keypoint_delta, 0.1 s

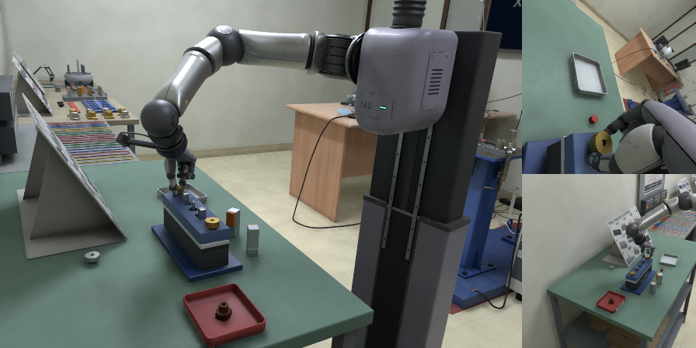R -167 331 885, 0 100 0, 29 0 96, 12, tips 10 21 104, 13 54 105, 6 38 53, -8 36 47. Base. Camera 436, 2 31 95, 100 -5 0

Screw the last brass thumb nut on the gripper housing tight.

R498500501494500518507500481t506519494i502485495m500500500r500500500 B500500500
